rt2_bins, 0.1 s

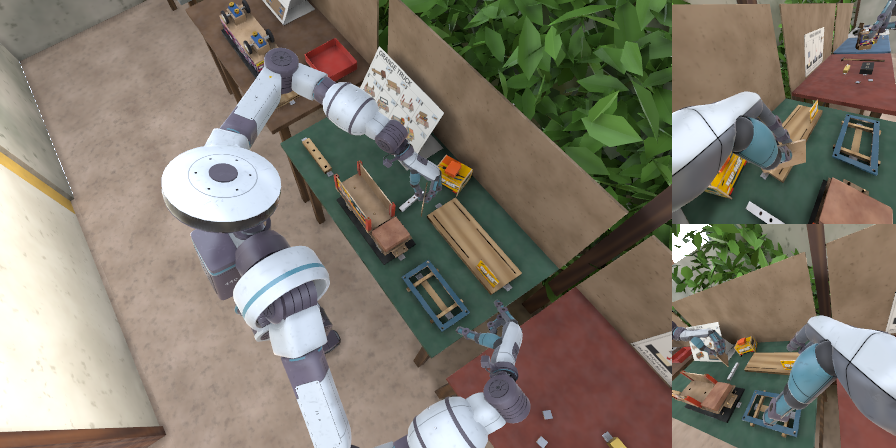R 447 -505 330, 0 76 -65, 100 0 0, 79, tips 21 -10 153, 22 125 154, 8 54 93. L 598 -69 224, -20 -35 -91, -73 68 -10, 0, tips 21 -48 153, 31 -66 155, 5 -68 154. Base. Camera 54 -559 1574, 16 39 -91, 84 -54 -9

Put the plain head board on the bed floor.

0 128 128 128 128 128 128 84 128 128 128 128 128 128 128 128 128 118 132 134 129 129 114 255 128 128 128 128 128 128 128 128 128 128 128 128
